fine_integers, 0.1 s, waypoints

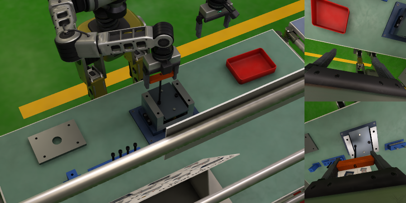R 487 -95 1163, 0 -1 -100, 16 99 -1, 89. L 370 221 1133, 0 0 -100, -11 -99 0, 110. Base. Camera 1295 -699 2374, -49 35 -80, 56 83 2
48720,-9510,116301,2581,31285,-124,8939,37010,22094,113348,31342,-1780,25,11000,0,0,0

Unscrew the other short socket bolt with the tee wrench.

48724,-9529,116346,10577,29592,-133,7944,37008,22063,113389,31353,-1607,20,11000,-1,5,8
